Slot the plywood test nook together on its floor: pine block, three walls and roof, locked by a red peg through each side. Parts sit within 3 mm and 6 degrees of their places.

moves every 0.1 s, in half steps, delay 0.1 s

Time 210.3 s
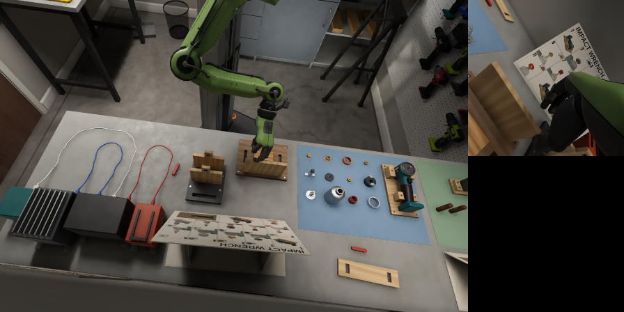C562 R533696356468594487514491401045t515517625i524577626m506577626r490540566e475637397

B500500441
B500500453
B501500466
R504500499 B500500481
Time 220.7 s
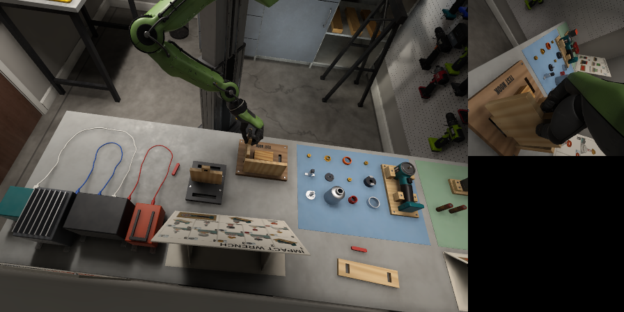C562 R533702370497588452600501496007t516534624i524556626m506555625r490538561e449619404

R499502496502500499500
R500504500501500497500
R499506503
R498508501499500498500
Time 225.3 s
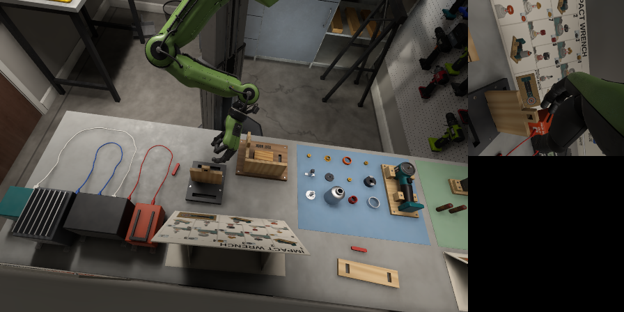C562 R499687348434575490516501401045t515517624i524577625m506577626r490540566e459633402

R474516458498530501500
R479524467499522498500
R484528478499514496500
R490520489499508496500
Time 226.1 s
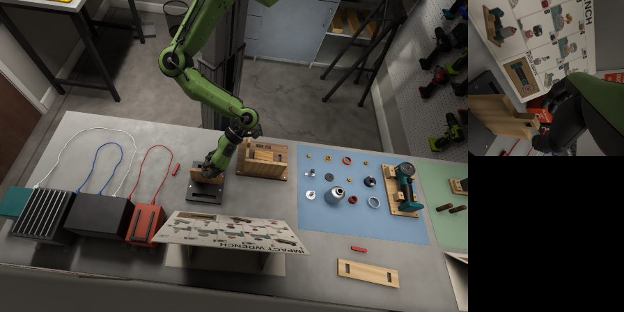C562 R493693339435576506489499401045t515517624i524577625m506577626r490540566e467641401

R500512500501500497500t500504500i500496500m500495500
R500526500500500494500t500505500i500495500
R499534503499500492500t500505500i500495500m500494500
R499536503499500492500t500504500i500495500m500494500
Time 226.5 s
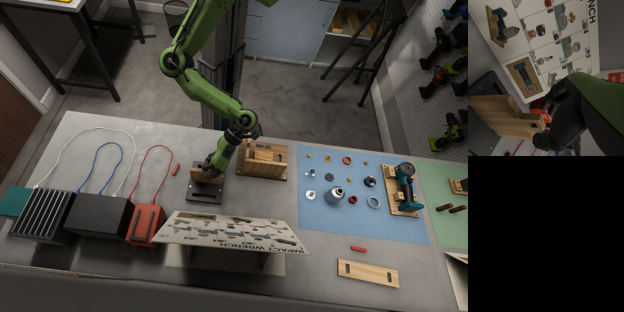C562 R493697339437578506489499401038t515520624i524573625m506573626r490540566e467641402

R498536501499500490500t500503500i500495500m500494500
R500536500499500490500t500503500i500495500m500494500
R500530500499498492500t500503500i500495500m500494500
R500524500500500494500t500504500i500495500m500494500
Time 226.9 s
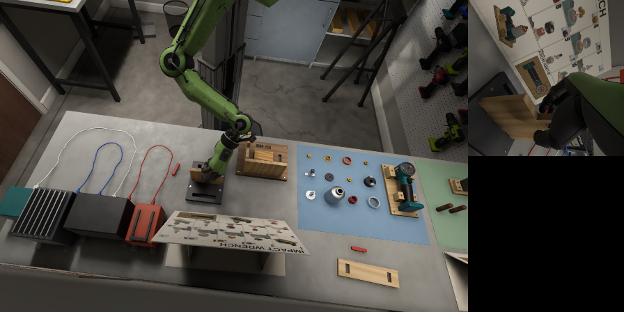C562 R493705339442582506489500401027t515524624i524567625m506565626r490540566e467643405

R500514500t500504500i500495500m500494500
Rt500504500i500494500m500494500
Rt500504500i500494500m500494500
Rt500504500i500494500m500497500
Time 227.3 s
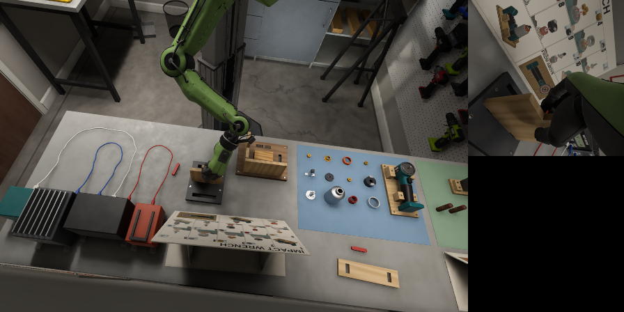C562 R493707339444583506489500401016t515529624i524560626m506558626r490541565e467644405

Rt500504500i500494500m500499499
Rt500505500i500494500
Rt500502500i499499499
Rt500506498i498495497m500495498r500500501
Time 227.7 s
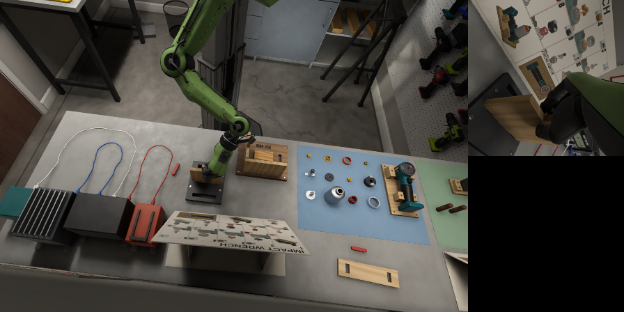C562 R493707339444583506489500401010t515532625i525556627m506557626r490540565e467644405

Rt501512496i498492496m500492497r500500498
Rt501517494i498489496m499490496r500500497
Ri498490497m499492497
Rr500500497
Rt502517494
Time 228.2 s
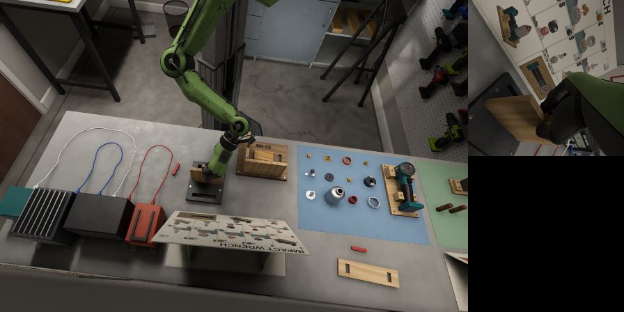C562 R493707339444583506489500401007t515533624i524555626m506555625r490540561e467644406

Rr500500497
Rr500498501
R499502503i498492497
hold
Rr500498501
Rr500498501
Rr500499501
hold
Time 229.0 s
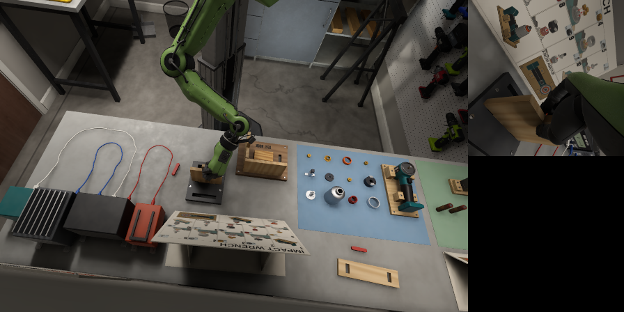C562 R493707339444583506489500401007t515533624i524555626m506555625r490537562e467644406

R498502501
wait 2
R501484502499500503500
R504466505497498505500
R511454513496494506500r500499502
R515450527496488506500
R525458545499478503500r500498501
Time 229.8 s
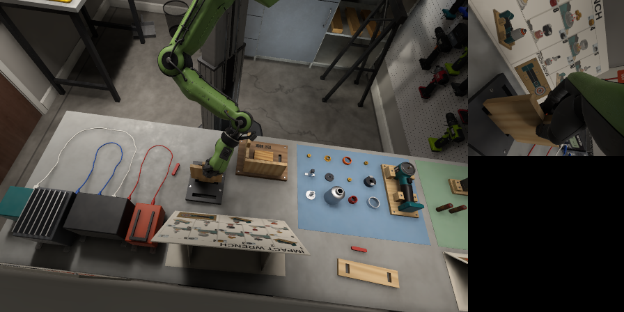C562 R494701340442581503491498400007t515533624i524555626m506555625r490537563e465642405

R530470560501468497500i499493497r500498501
R532482565504464494500
R531492564506462494500r501499502
R529498558508462491500
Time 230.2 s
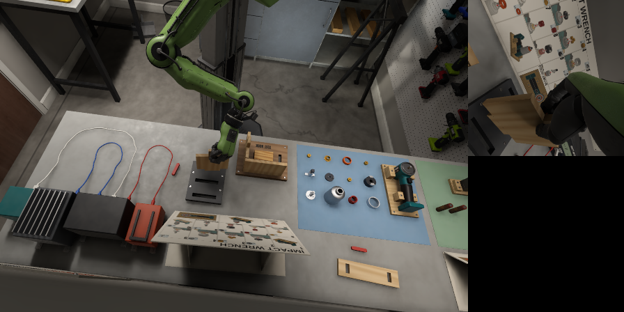C562 R499694350443582491512497401007t516533624i524556626m506555626r490535564e457634405

R529500556510464493500
R529500556512464492500
R529500558513464494500
R530500560515464493500
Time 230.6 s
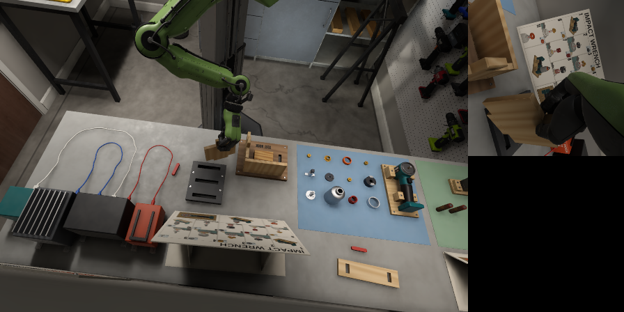C562 R506694362452586482539502408007t516533624i524556626m506555626r491534565e451623403

R530502560515464495500
R530502560516464497500
R528502562516464497500
R528500562514464498500
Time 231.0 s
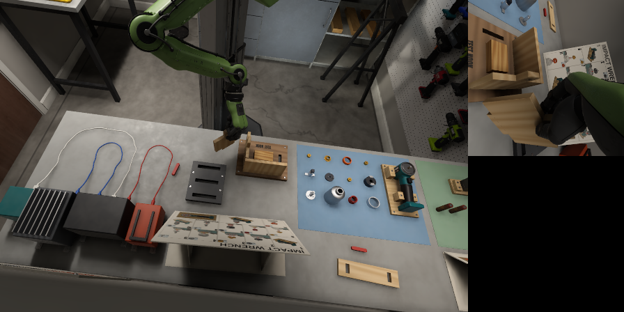C562 R512694373460589479562510422007t516533624i524556626m506555626r491534565e449615400

R527500558512464498500
R526500555510464499500
R523500551510462499500
R520500544510462497500
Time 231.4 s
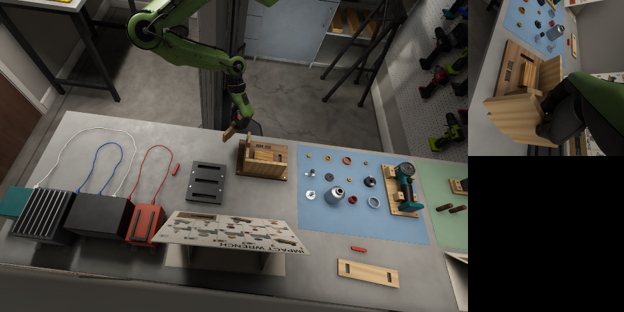C562 R519694386467592478580515442007t516533624i524556626m506555626r491534565e448615403

R519500538510462497500
R517500534510462499500
R517500534510462497500
R518500536509462495500
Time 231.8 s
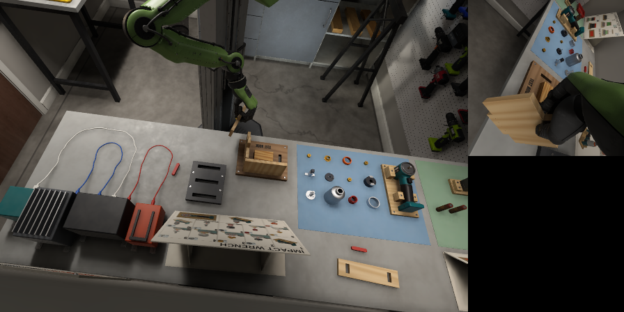C562 R523694394474593475593517468007t516533624i524556626m506555626r491534565e449609399

R517500539507462496500
R517500539506462494500
R517500539503462491500
R517500541502464487500
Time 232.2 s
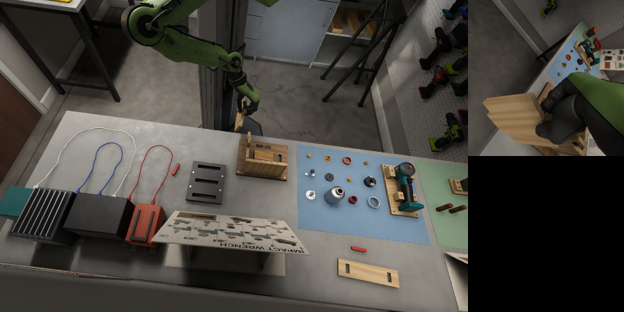C562 R527694402485595474599515496007t516533624i524556626m506555626r491534565e450605395

R519498544503468482500
R519498546500476479500
R519498544498486475500
R514498537497496478500
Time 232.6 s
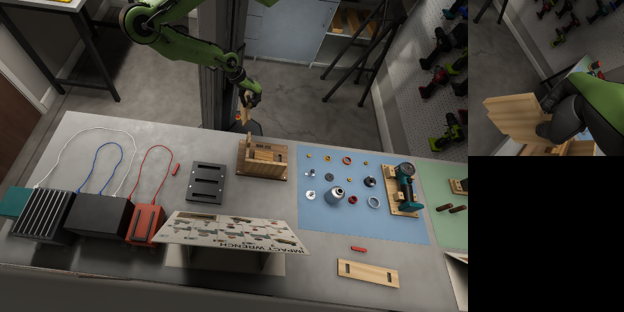C562 R532694410502596473598503519007t516533624i524556626m506555626r491534565e446609403

R510498526497502484500
R506498513499502490500
R503500503
hold
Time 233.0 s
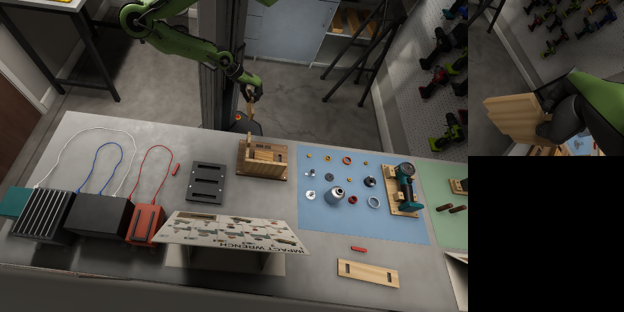C562 R534694416515595471597491520007t516533624i524556626m506555626r491534565e439616418

hold
B501500500
B508500499
B521500496
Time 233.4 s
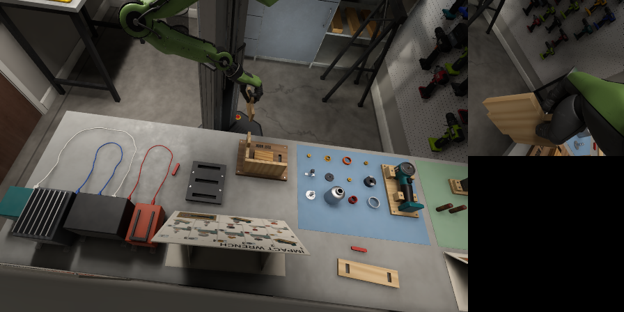C562 R534694416515595471597490520007t516533624i524556626m506555626r491534565e439616418

B536500491
B549499488
B557499486
R505500496501500502500 B561499487
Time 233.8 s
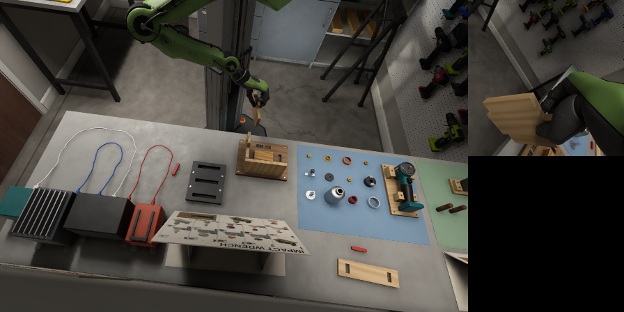C562 R543694408515594471598490518007t516533624i524556626m506555626r491534565e448616412

B559499487
R499500503 B553499488
B542500491
B529500494
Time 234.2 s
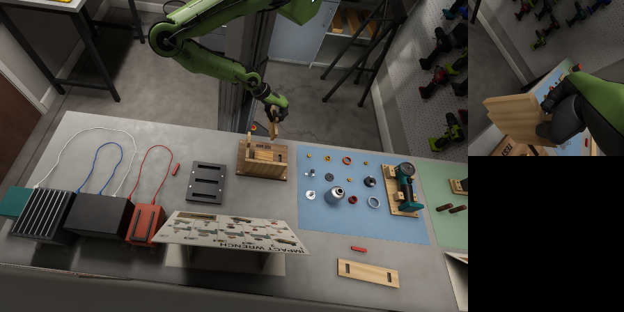C562 R559694391513595471599491514007t516533624i524556626m506555626r491534565e464616399

B514500496
hold
hold
hold
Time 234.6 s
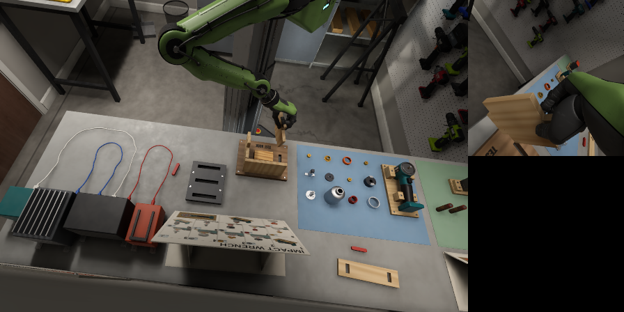C562 R564694385512595471599491513007t516533624i524556626m506555626r491534565e469616394

hold
hold
hold
hold
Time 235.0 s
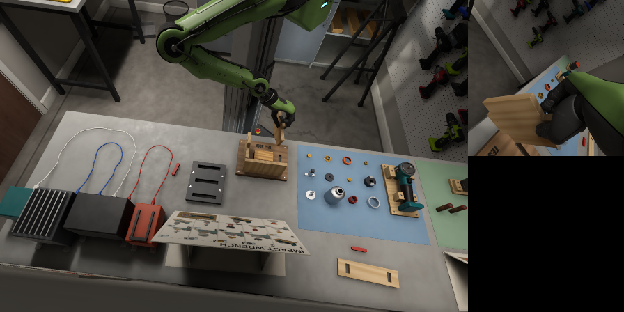C562 R564694386513595470599491513007t516533624i524556626m506555626r491534565e469616395

hold
R506500486494504500500
R512504467485510500500
R517506455480516502500
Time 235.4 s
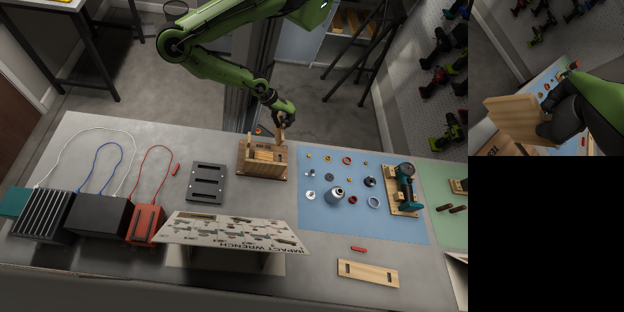C562 R564694385512594469599491512007t516533624i524556626m506555626r491534565e469617395

R518508457476518504500
R518508458477516505500
R517512461480514509500
R517518463483512507500
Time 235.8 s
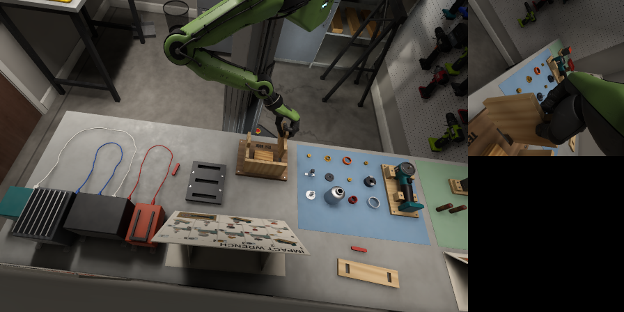C562 R567696375505588453600495502007t516533624i524556626m506555626r491534565e472631409

R515522468487508506500
R510520480491504505500
R505516490
R503510495
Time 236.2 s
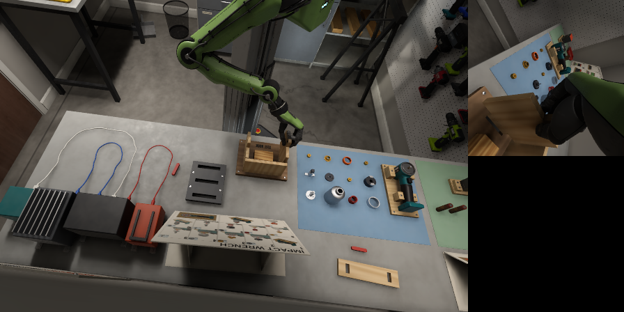C562 R569700368498583445600500496007t516533624i524556626m506555626r491534565e479643419

R501506497498500501500
hold
hold
hold
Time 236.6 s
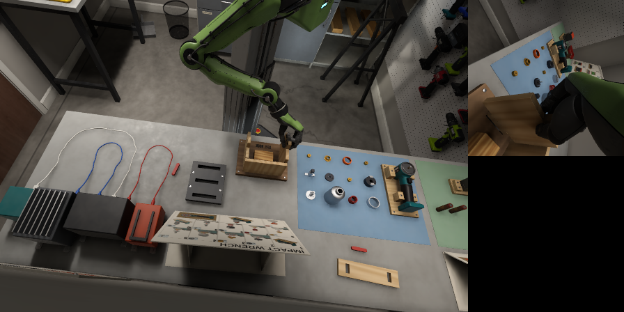C562 R570701367497583444600500496007t516533624i524556626m506555626r491534565e481645421

R501500497
hold
R501502496
R501502496500500500500
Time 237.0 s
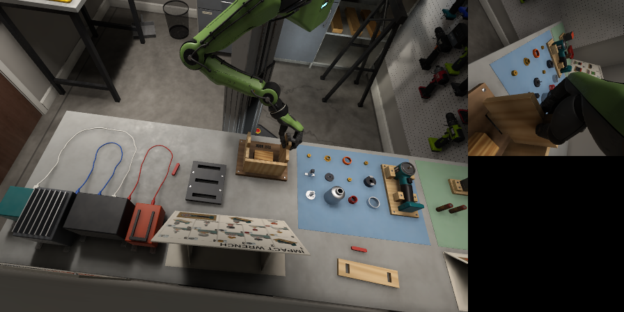C562 R570701367497582444600500495007t516533624i524556626m506555626r491534565e481645420

R501504497
R502504499
R500506500499500498500
R500506500
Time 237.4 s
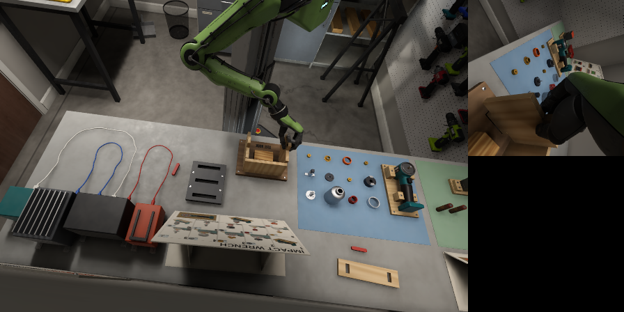C562 R570702366497582443600500495007t516533624i524556626m506555626r491534565e481645420

R501510502
R501512502
R501512502
R500510500
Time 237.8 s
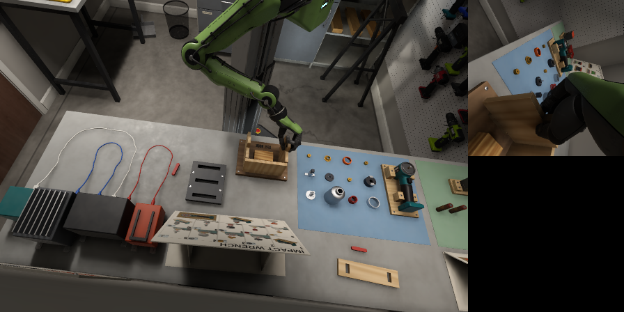C562 R570705366498582443600499495007t516533624i524556626m506555626r491534565e482646422

R498510501499500498500
R498512501
hold
Rr499499502
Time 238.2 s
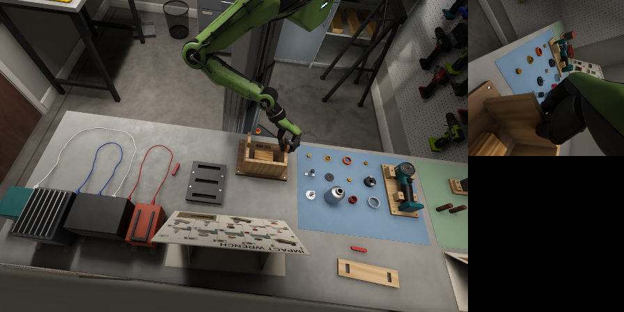C562 R570707366499582443600498495007t516533624i524556626m506555626r491534565e482647423

hold
Rr499499503
Rt501513496i499494498m500495498r499500502
R500504500t500504499i500498499m500498499r500500501
Rt500499500i500501500m500501500r501501500
Rt500498500i500502500m500502500
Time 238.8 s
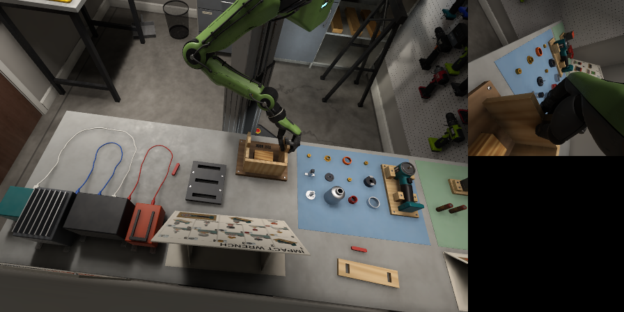C562 R570707366499582442600498495008t516533624i525556626m507555626r490533565e483647424

Rt500497500i500504500m500503500
Rt500496500i500504500m500504500
Rt500489500i499514500m500514500r500502501
Rt499482500i499520500m500521500
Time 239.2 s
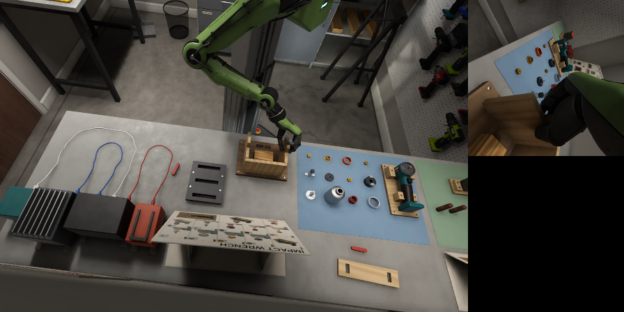C562 R570707366499582443600498495015t516529624i525560626m507559626r491534565e483647424

Rt499477500i499524500m500523500r500503501
Rt499474500i500526499m500526499r499504501
Rt500475499i500522500m500526500r499504501
Rt500485499r499504501
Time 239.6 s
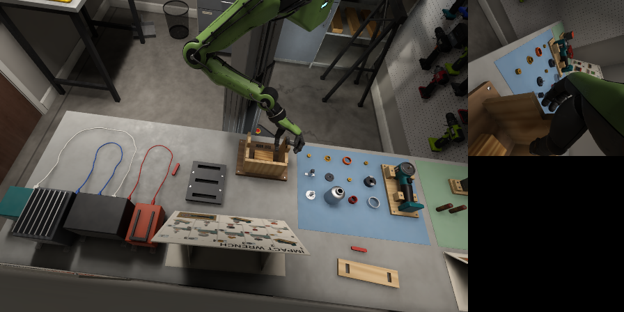C562 R570707366499582443600498495067t515504625i524587626m507586626r490538564e483647424

Rt500495499i499506500m500509499r500504503
Ri500503499
Rr500502502
Rr500500502
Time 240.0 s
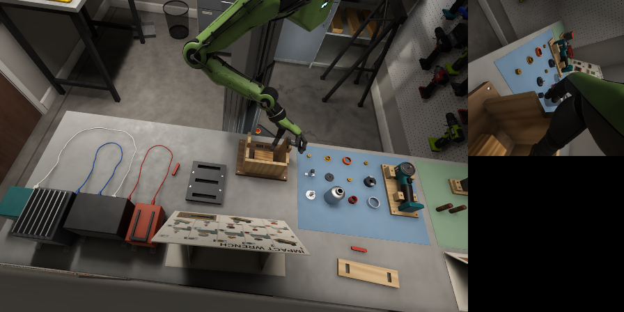C562 R570707366499582442600498495096t515490623i524602626m507604625r490543565e483647424

Rr500500503
R497502499t500499500i500504499r500499503
R497498499r500499503
R497480497503500501500r500499502
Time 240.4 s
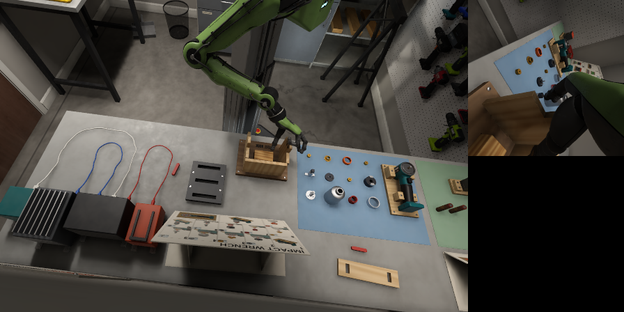C562 R570707367499582442600498495096t515490624i524600626m507604625r490543566e483647424

R497460497503498503500
R497448499503498503500r500498498
R497450497504496501500
R496458489506496498500
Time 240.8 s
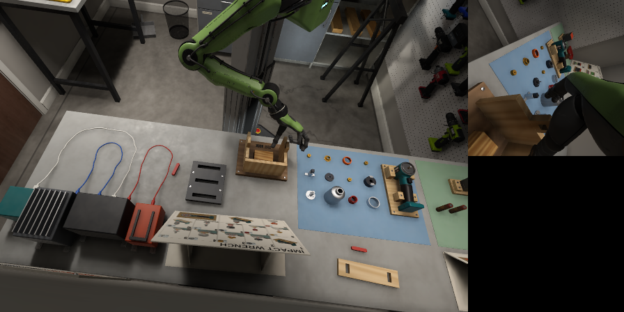C562 R569700366498583444600500496096t515490624i524603625m507604625r490542568e479643417

R496470476508496498500
R495484466510510499500
R495492459508526499500
R495498458508536499500
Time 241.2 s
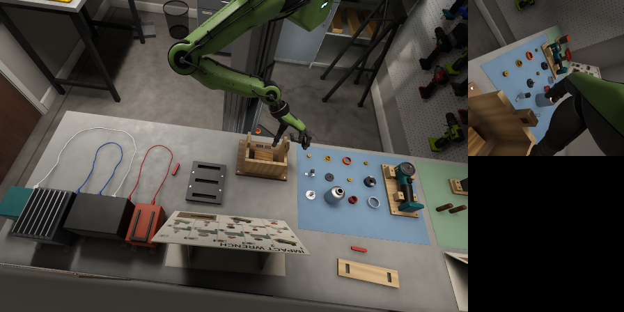C562 R568693362499586449600499496096t515490624i524603625m507604625r490540566e475631398

R495502458508538498500
R494506454507536496500
R492508450508536493500
R492510448508536491500
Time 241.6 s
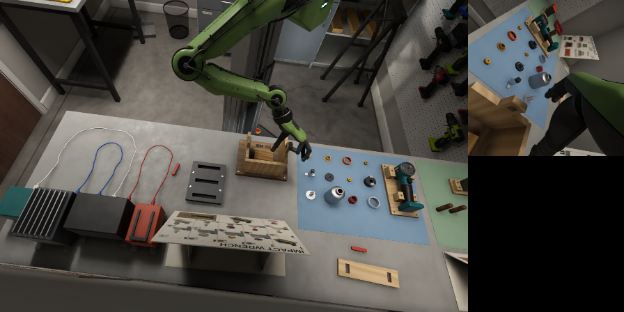C562 R566694353488589456595498470096t515490624i524603625m507604625r490540566e478634394

R492508450507534489500
R491508452507534489500
R491508452505536490500
R490510451503536491500
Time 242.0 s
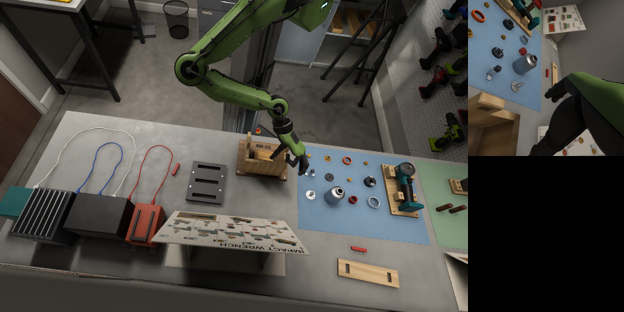C562 R564696343485592465584494446096t515490624i524603625m507604625r490540566e481635390

R492510450503534491500
R492508450503532491500
R491508452501528491500
R492506461500522494500
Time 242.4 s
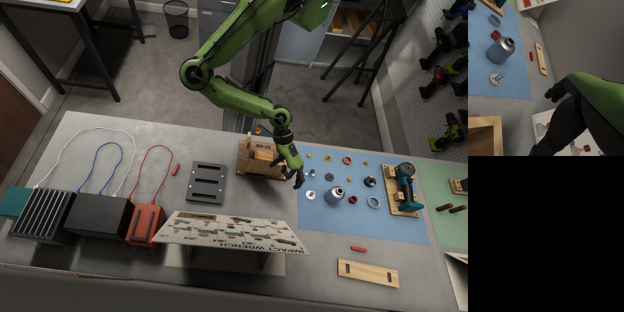C562 R562698333483594472567490427096t515490624i524603625m507604625r490540566e484639389

R495504470501516496500
R498500482499508498500
hold
hold
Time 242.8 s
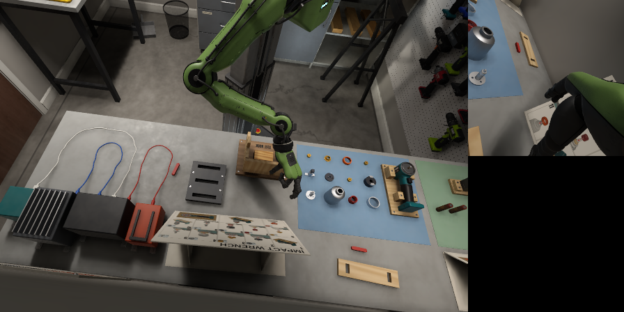C562 R560699327484595474557488419096t515490624i524603625m507604625r490540566e487640388

R502498499500500500500
hold
R500500500
hold
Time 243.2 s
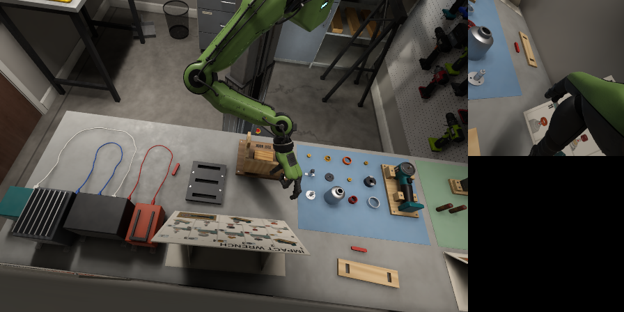C562 R560699326483595474557488419096t515490624i524603625m507604625r490540566e487641388

B500500501
B505500508
B513500522
R506500498 B523501539
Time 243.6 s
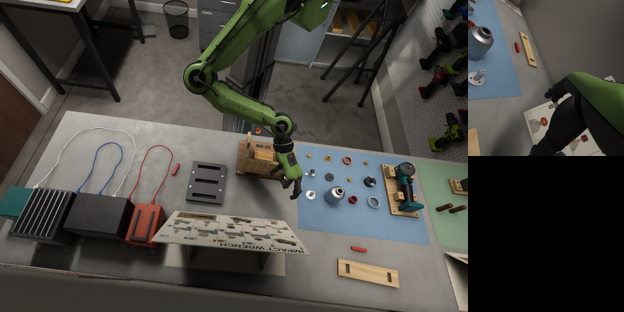C562 R561699326484595474558487419096t515490624i524603625m507604625r490540566e488640387

B532502554
R511504496 B538502564
B541502568
B543503571
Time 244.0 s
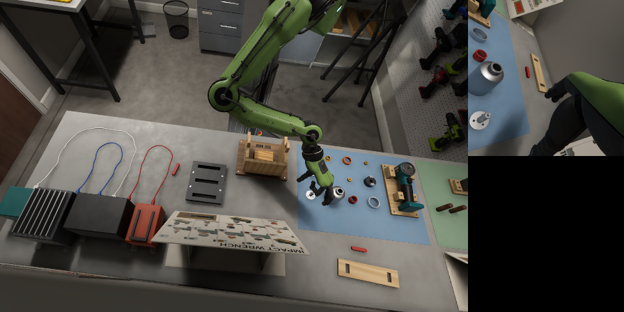C562 R592699320488595472569488428096t515490624i524603625m507604625r490540566e510641370

B542503571
B538502565
B532502553
B525501541
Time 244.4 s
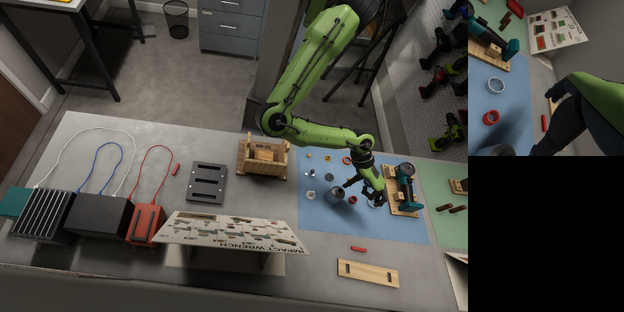C562 R635699319493595470582488444096t515490624i524603625m507604625r490540566e545641351

B515501526
R492496502 B507501508
R490496501 B509500490
B521500470
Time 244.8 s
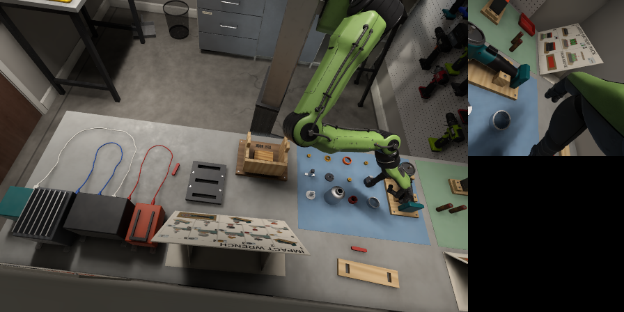C562 R653699321496595469586488451096t515490624i524603625m507604625r490540566e560641346

B535499453
R511504494 B544498441
B548498435
B546498439
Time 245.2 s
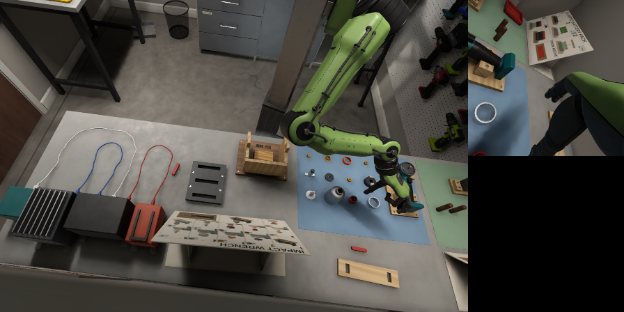C562 R649699311493595470580488441096t515490624i524603625m507604625r490540566e560640345

B538498447
R492498502 B526499462
B512500482
R499496504
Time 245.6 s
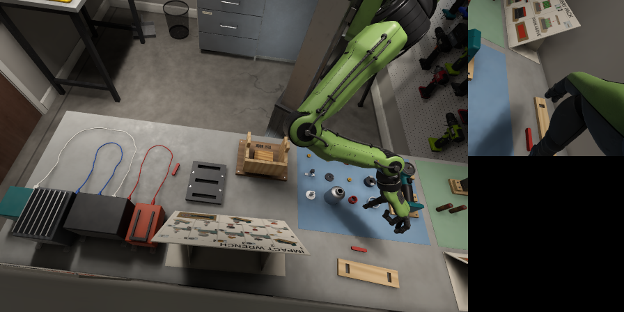C562 R643700298488595472570488430096t515490624i524603625m507604625r490540566e560640345

R501496504
R501498502
hold
hold
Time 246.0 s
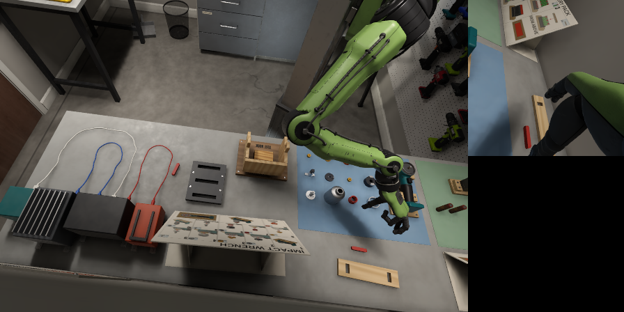C562 R642699298488595471570488429096t515490624i524603625m507604625r490540566e560640346

hold
hold
hold
hold
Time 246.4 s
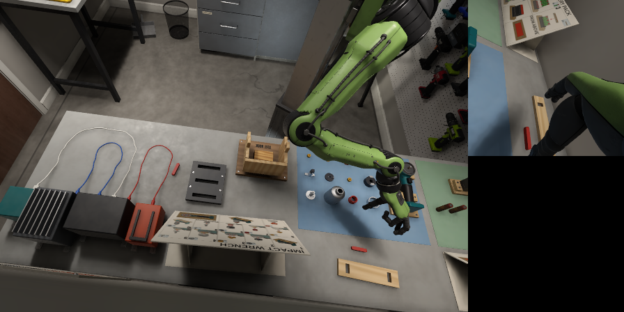C562 R643699297488595472570488429096t515490624i524603625m507604625r490540566e560641346

hold
R501508483501508497500
R499516465503518495500
R497522453504526494500
